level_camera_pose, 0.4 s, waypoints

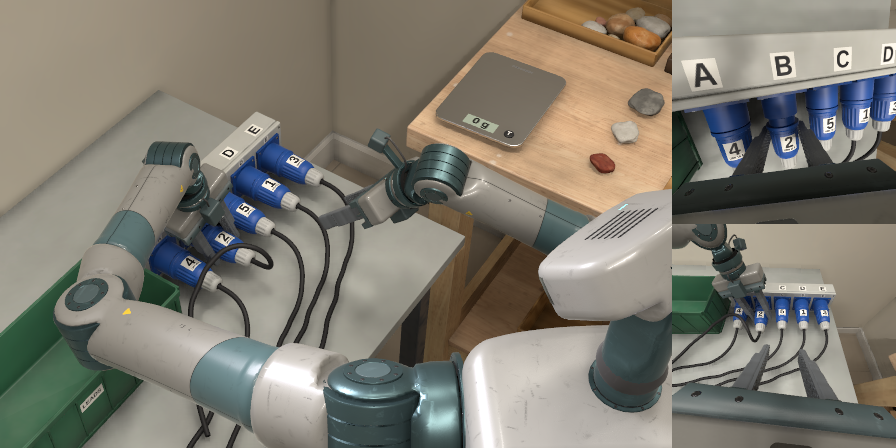R -1 1182 1110, -55 73 41, 65 7 76, 53. L -212 1321 1160, 19 96 20, 54 -28 80, 49. Camera 2072, -1 74 68, 100 1 0
R500795527445573541565507576053 L447830540519596520554472580049

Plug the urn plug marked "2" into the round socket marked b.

R499796528444572540564508576053 L439830545517596522554472579038
